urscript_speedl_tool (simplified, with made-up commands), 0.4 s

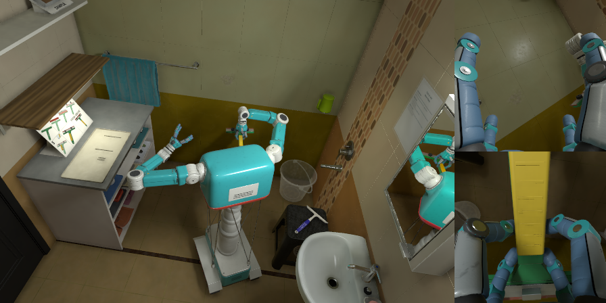R 195 1357 1624, 0 100 -4, -70 3 71, 38, tips 0 -25 121, 25 0 122, 0 26 122, -25 0 121. L -188 1214 1475, 63 -51 58, 57 -20 -80, 126, tips 0 73 123, 73 0 123, 0 -73 123, -73 0 123. Base. Camera 1541, 5 68 73, 100 -7 0

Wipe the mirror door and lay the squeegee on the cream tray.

right: speedl(in_tool([0.065, -0.058, -0.028, -0.06, -0.06, 0.00]), a=5)
right: rq_move(209)
right: set_thumb([0.000, 0.000, 0.000])
right: set_index([0.000, 0.000, 0.000])
right: set_middle([0.000, 0.000, 0.000])
right: set_ring([0.000, 0.000, 0.000])
left: speedl(in_tool([0.035, 0.081, -0.058, -0.03, 0.06, 0.06]), a=5)
left: rq_move(0)
left: set_thumb([0.000, 0.000, 0.000])
left: set_index([0.000, 0.000, 0.000])
left: set_middle([0.000, 0.000, 0.000])
left: set_ring([0.000, 0.000, 0.000])
set_base([0.242, -0.007, 0.783])
